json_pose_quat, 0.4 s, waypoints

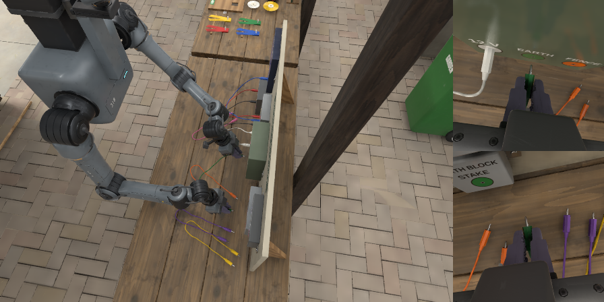R 529 -280 87, 50 -1 -87, -1 -100 0, 11. L 545 -47 166, 50 0 -87, -1 -100 0, 12. Base. Camera 580 -614 1242, -7 47 -88, 99 15 0
{"right": {"position": [0.529, -0.280, 0.087], "rotation": [0.002, 0.966, -0.004, 0.257], "gripper": 0.011}, "left": {"position": [0.545, -0.047, 0.166], "rotation": [0.000, -0.966, 0.003, -0.257], "gripper": 0.012}, "base": [0.000, 0.000, 0.000]}

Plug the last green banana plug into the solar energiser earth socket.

{"right": {"position": [0.529, -0.279, 0.087], "rotation": [0.001, 0.966, -0.001, 0.257], "gripper": 0.000}, "left": {"position": [0.561, -0.047, 0.168], "rotation": [-0.001, -0.965, 0.007, -0.262], "gripper": 0.000}}
